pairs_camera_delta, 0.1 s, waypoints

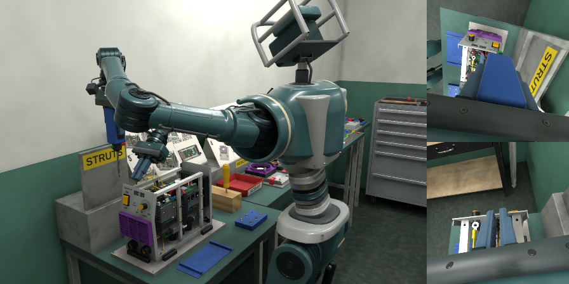R -242 109 1156, -38 80 -47, -86 -12 49, 8. L -293 -37 1098, 2 97 26, -81 -14 57, 42. Base. Camera 1480, -2 -97 -26

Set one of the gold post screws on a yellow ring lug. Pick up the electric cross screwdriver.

R: position x=-7 y=+2 z=+4 rotation rx=+0.1 ry=+0.5 rz=-0.3 grip=-8 | L: position x=+0 y=-1 z=+0 rotation rx=+0.0 ry=-0.6 rz=-0.1 grip=-10 | base forward=+0 left=+0 turn_left=+0.0
